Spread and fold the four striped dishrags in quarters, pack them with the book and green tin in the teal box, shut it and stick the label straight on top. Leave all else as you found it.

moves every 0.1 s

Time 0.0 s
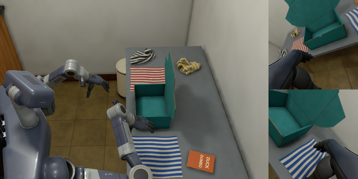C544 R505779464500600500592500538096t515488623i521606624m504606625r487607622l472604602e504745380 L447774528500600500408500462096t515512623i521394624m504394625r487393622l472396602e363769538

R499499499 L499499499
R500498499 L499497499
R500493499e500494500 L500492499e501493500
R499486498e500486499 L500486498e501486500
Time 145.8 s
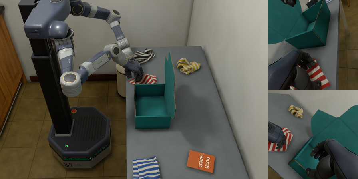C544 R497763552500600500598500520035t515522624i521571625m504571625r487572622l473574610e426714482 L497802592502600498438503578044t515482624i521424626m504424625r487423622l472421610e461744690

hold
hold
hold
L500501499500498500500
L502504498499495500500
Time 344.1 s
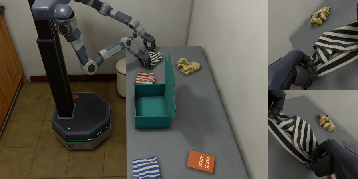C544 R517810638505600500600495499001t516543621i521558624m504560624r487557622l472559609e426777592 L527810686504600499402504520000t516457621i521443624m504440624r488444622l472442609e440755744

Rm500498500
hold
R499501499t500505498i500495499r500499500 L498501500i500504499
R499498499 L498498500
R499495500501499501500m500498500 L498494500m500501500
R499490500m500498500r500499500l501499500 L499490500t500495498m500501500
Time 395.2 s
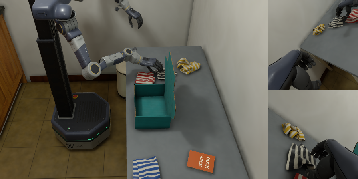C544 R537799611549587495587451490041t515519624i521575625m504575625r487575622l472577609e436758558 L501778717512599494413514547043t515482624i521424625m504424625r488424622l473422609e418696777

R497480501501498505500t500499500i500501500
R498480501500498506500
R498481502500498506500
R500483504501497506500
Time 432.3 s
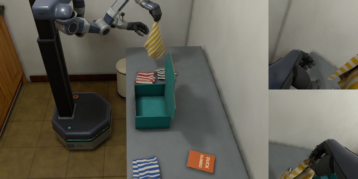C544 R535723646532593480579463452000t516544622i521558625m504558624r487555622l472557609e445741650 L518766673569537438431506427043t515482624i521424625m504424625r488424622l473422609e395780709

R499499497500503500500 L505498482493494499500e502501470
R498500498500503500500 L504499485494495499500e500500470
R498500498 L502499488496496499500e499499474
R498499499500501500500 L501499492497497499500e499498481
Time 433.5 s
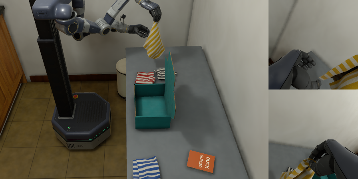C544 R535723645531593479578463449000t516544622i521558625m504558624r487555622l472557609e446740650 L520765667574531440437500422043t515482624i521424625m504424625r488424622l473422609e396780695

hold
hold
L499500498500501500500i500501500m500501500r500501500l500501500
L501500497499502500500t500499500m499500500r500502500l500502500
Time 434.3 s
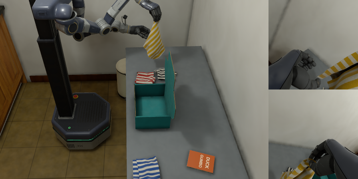C544 R535723645531593479578463449000t516544622i521558625m504558624r487555622l472557609e446740650 L523766664569529434431499427036t515478624i521428625m504427625r488427622l473425609e397780693

L506502493499505499500t500499500i500501500m500501500
L505503493499504499500t500496499i500502500m500501500r500503500l500503500e505498489
L505502493t500501501i500501501m500502501l500502500
L505502493500501500500t500499500i500501500m500501500r500502500
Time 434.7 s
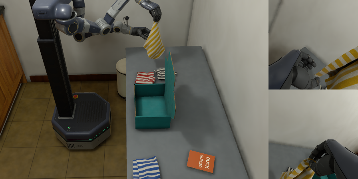C544 R535723645531593479578463449000t516544622i521558625m504558624r487555622l472557609e446740650 L526768661566528431428500431030t515474624i521430626m504429625r488430622l473429609e399779689

L506501493t500494499i500503499m500502499
L506502493t500499500i500502500m500501500r500501500l500501500e505496484
L505502492t500497500i500503500m500501500e504495483
L505503492t500503501i500501501m500502501r500501500e504495485
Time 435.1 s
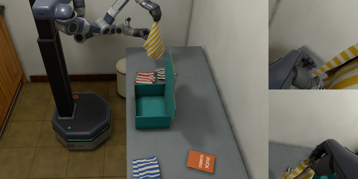C544 R535723645531593479578463449000t516544622i521558625m504558624r487555622l472557609e446740650 L529769658566528430428499431025t515471624i521433625m504430625r488432622l473429609e401778683

L505502493t500499500i500501500m500501500e504495486
L504501494t500502500i500499500m500502500e504496487
L503500496e503497490
L502501498e502497492
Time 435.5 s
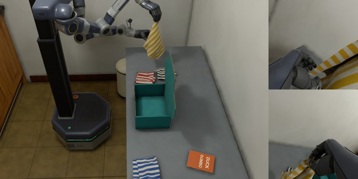C544 R535723645531593479578463449000t516544622i521558625m504558624r487555622l472557609e446740650 L531770656566528430428499431026t515473624i521432625m504432625r488432621l473430609e402776678

Le501498495
hold
L498499499
hold
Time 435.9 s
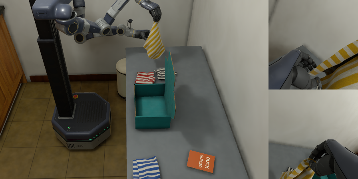C544 R535723645531593479578463449000t516544622i521558625m504558624r487555622l472557609e446740650 L531770656566528430428499431027t515474624i521432625m504432625r488432621l473430609e402776676

Lt500497500i500504500m500504500r500504500l500504500
Lt500496500i500505500l500505500
Lt500500501i500501500m501500500
Lt500495499i500502499m500501499
Lt500498500i500504500m500503500r500503500l500504500
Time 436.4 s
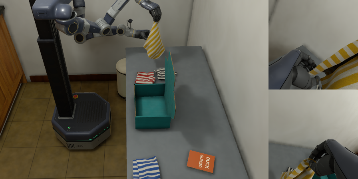C544 R535723645531593479578463449000t516544622i521558625m504558624r487555622l472557609e446740650 L531770656566528430428499431019t515470624i521436625m504435625r488436621l473434610e402776676

Lt500496500m500504500r500504500l500504500
Lt500497500i500504500m500504500r500504500
Lt499500500i500501500m499500500
Lt500495499i500503499m500501500
Lt500498500i500501500m500502500
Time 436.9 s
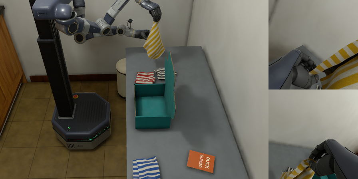C544 R535723645531593479578463449000t516544622i521558625m504558624r487555622l472557609e446740650 L531770656566528430428499431010t515465624i521442625m504439625r488441621l473438609e402776676

Lt501497500i500502500m500501500
Lt500501501i500499501m500501501
Lt500497499i500502499m500501500r500505500l500506500
Lt500498500i500503500m500503500r500503500l500504500
Lt500496500i500505500m500506500r500505500l500506500
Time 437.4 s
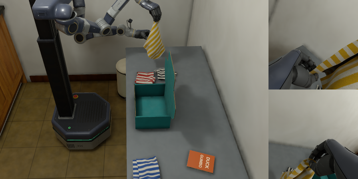C544 R535723645531593479578463449000t516544622i521558625m504558624r487555622l472557609e446740650 L531770656566528430428499431005t515463624i521444625m504442625r488444622l472442610e402776676

Lr500505500l500505500
Lt500497500i500505500m500505500r500505500
Lt500496501i500505500m500506500r500505500l500505500
Lt500496500i500506499m500506500r500505500l500505500
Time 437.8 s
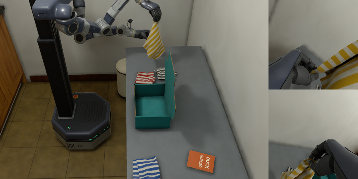C544 R535723645531593479578463449000t516544622i521558625m504558624r487555622l472557609e446740650 L531770656566528430428499431000t515461625i521447626m504449626r488450622l472449610e402776676

Lt500493499i500506498m500505499
Li500504499m500502499
Lt501489497i499507498m501503498
Lt501484494i499510496m501505497
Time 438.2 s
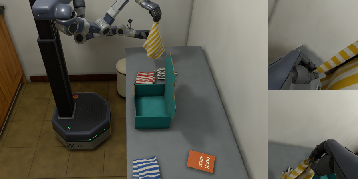C544 R535723645531593479578463449000t516544622i521558625m504558624r487555622l472557609e446740650 L531770656566528430428499431000t515461626i522448626m504450626r488453622l472451610e402776676

Lt502481493i498511496m501506497
hold
hold
Li499511496
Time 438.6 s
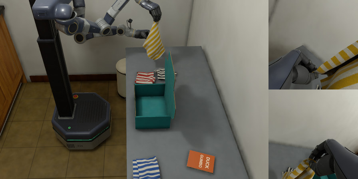C544 R535723645531593479578463449000t516544622i521558625m504558624r487555622l472557609e446740650 L531770656566528430428499431000t514461625i520449626m504450626r488453622l472452610e402776676

hold
hold
hold
hold
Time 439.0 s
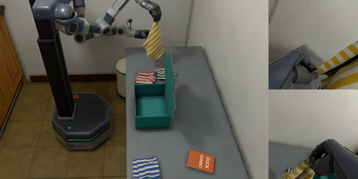C544 R535723645531593479578463449000t516544622i521558625m504558624r487555622l472557609e446740650 L531770656566528430428499431000t514461625i521449626m504450626r488453622l472452610e402776676

hold
hold
hold
hold
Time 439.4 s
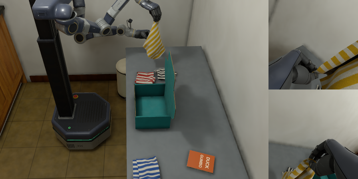C544 R535723645531593479578463449000t516544622i521558625m504558624r487555622l472557609e446740650 L531770656566528430428499431000t514461625i521449626m504450626r488453622l472452610e402776676

hold
hold
hold
hold
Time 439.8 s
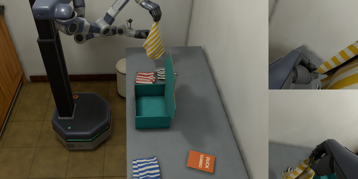C544 R535723645531593479578463449000t516544622i521558625m504558624r487555622l472557609e446740650 L531770656566528430428499431000t514461625i521449626m504450626r488453622l472452610e402776676

hold
hold
hold
hold
hold
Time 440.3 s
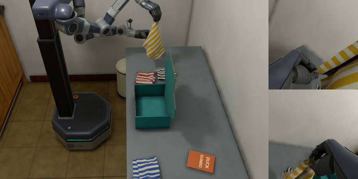C544 R535723645531593479578463449000t516544622i521558625m504558624r487555622l472557609e446740650 L531770656566528430428499431000t514461625i521449626m504450626r488453622l472452610e402776676

R498499500500499499500 L497499501
R498499500500497499500 L496498503500499500500
R497500501500496500500 L494497505499498500500
R496499501500495500500 L492496505499497500500
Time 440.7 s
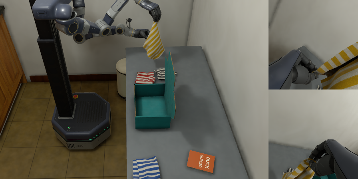C544 R535723646532593481580462453000t516544622i521558625m504558624r487555622l472557609e445741650 L530769657568527432429499429000t514461625i521449626m504450626r488453622l472452610e401776677

R496499502500494499500 L492496507500497500500
R495500502500493499500 L491495508500497500500
R495501502500492500500 L490494510500497500500
R494501502500491500500 L489494510501497501500
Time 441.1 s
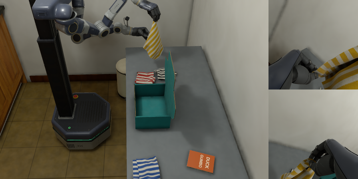C544 R533723647535592484584462462000t516544622i521558625m504558624r487555622l472557609e443744650 L526767662571528435433499426000t514461625i521449626m504450626r488453622l472452610e397775676

R493501503500490499500 L488494511
R493501503500489499500 L488494512502498500500
R492501502500489499500 L488494514503498500500
R491502502500489499500e492508499 L487495514503500501500
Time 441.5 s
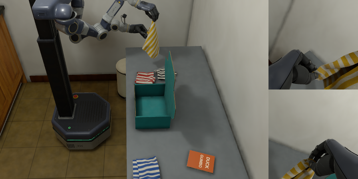C544 R530724649538592490589460477000t516544622i521558625m504558624r487555622l472557609e441748648 L521765668572531438434501424000t514461625i521449626m504450626r488453622l472452610e393776678

R490504502500489499500 L487496515504502501500
R488505502500488500500 L487496516507503501500
R487506502500488500500 L487496516509505501500
R487507501500489500500 L488495516511508500500
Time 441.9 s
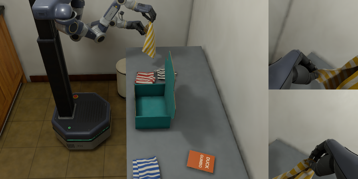C544 R526727650540592497591460493000t516544622i521558625m504558624r487555622l472557609e437752647 L516764675568539437430508429000t514461625i521449626m504450626r488453622l472452610e391779691

R487508500500490500500 L489494515512510500500
R487508500500490499500 L489495515513511500500
R488508500500490499500 L490496514514511500500
R488508500500490500500 L491495512514511500500
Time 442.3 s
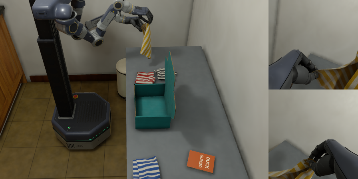C544 R520731651541591503591459508000t516544622i521558625m504558624r487555622l472557609e433758644 L511762682557552436419521445000t514461625i521449626m504450626r488453622l472452610e392780698

R490507499500490500500 L493495511513511500500
R491506499500491500500 L494494510513511499500
R492506499501492500500 L496494508512510500500
R493505499501492500500 L496494507511509500500
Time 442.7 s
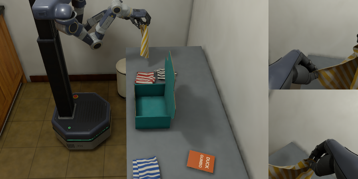C544 R517734651540591510589459520000t516544622i521558625m504558624r487555622l472557609e431761641 L509760686547563439412530463000t514461625i521449626m504450626r488453622l472452610e396781705

R494504498500492500500 L496493507512508500500
R494504498500492500500 L497492506512508500500
R494503498500493499500 L497492506511508500500
R495503497500493499500 L497492506511509500500
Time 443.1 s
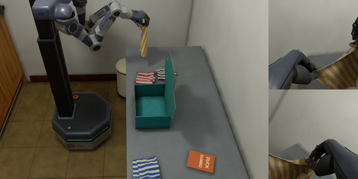C544 R515735651540591514586458530000t516544622i521558625m504557624r487555622l472557609e431763638 L508757689540574445408535480000t514461625i521449626m504450626r488453622l472452610e403780716

R495503497501493500500 L498491505511509500500
R495502497501493500500 L498491504511508500500
R496503498500493500500 L498490503511508500500
R497503497500493499500 L498489502511508500500
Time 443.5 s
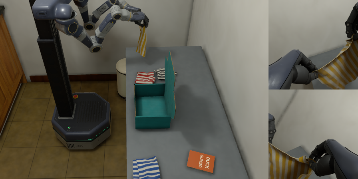C544 R513737650538591519582458539000t516544622i521558625m504557624r487555622l472557609e431765636 L507754692533582454407537499000t514461625i521449626m504450626r488453622l472452610e410777728

R497503497500493499500 L499490501511508500500
R498502497500493500500e503499500 L499490500511509500500
R500502496500492500500 L501489498512509500500
R502503496500491500500 L503489497512510500500
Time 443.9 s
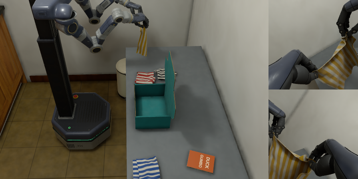C544 R513738649536590523576457549000t516544622i521558625m504558624r487555622l472557609e433765635 L507750692528590466408535518000t514461625i521449626m504450626r488453622l472452610e419770739

R505503494500491500500 L508488496513511500500e529473526
R507503492500491500500 L512487495513511500500e532469524
R510503492500491500500 L515487494513510500500
R512502492501491500500 L517487495512509500500
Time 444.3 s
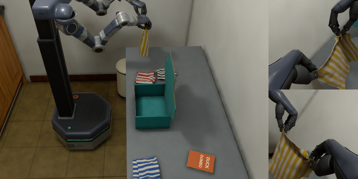C544 R517740647532591528568457559000t516544622i521558625m504557624r487555622l472557609e438763633 L513745691523595480413529539000t513461625i521449626m504450626r488453622l472452610e433757748

R513501493501491500500 L518489495510507499500
R513501494500492500500 L518491495507504499500
R514500495500493500500 L518494496505501498500
R515499497500494500500 L518496498503498498500
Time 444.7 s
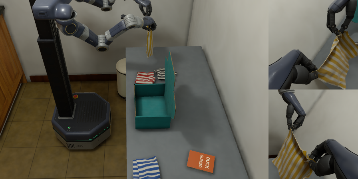C544 R524740645528590532561457567000t516544622i521558625m504557624r487555622l472557609e445759630 L522741690524596489415526546000t513461625i521449626m504450626r488453622l472452610e443748749

R516499497500495499500 L518498498502496497500
R517499497500495499500 L518498498501495496500
R518499497500495500500 L518498498500493496500
R518499498500496500500 L517498499499493495500
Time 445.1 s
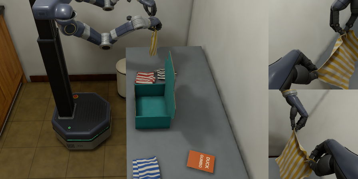C544 R532740644526591534555458572000t516544622i521558625m504557624r487555622l472557609e452754628 L531741689529595492413530539000t514461625i521449626m504450626r488453622l472452610e447747747

R516499499500497500500 L516499499498493495500e504500496
R515499499500497500500 L515499499498492496500
R514499499500498499500 L513499499498492496500
R513499498500498499500 L511499498497493496500
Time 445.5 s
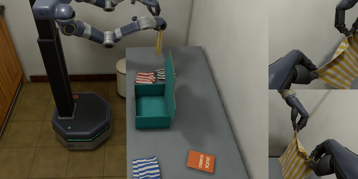C544 R539740644525591535552458574000t516544622i521558625m504557624r487555622l472557609e457750626 L538741689536593492411537528000t514461625i521449626m504450626r488453622l472452610e449747745

R511499498 L510499499497494496500
R509499499500499500500e507490500 L509499500498494496500
R507499500 L507500500498494497500
R505499500 L505500499498496498500
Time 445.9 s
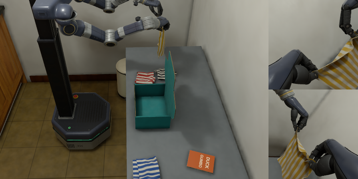C544 R544740644524591535551458575000t516544622i521558625m504557624r487555622l472557609e460746626 L543741689541591492411542518000t514461625i521449626m504450626r488453622l472452610e450749742

R502499499 L502499499499498499500
R500499499
hold
hold
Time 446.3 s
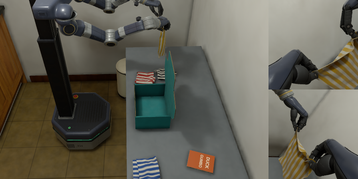C544 R544740644524591535551458575000t516544622i521558625m504557624r487555622l472557609e461745625 L543741689542591492411542517000t514461625i521449626m504450626r488453622l472452610e450749741

hold
hold
hold
hold
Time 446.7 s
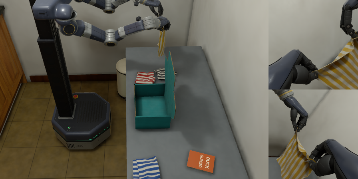C544 R544740644524591535551458575000t516544622i521558625m504557624r487555622l472557609e461745625 L543741689542591492411542517000t514461625i521449626m504450626r488453622l472452610e450749741

hold
hold
hold
hold
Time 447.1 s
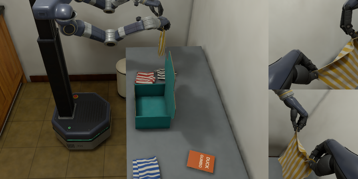C544 R544740644524591535551458575000t516544622i521558625m504557624r487555622l472557609e461745625 L543741689542591492411542517000t514461625i521449626m504450626r488453622l472452610e450749741

R499500499500499499500
R499500500500498499500
R500500500499496498500 L500500500
R501499500497494497500 L502500500500499499500
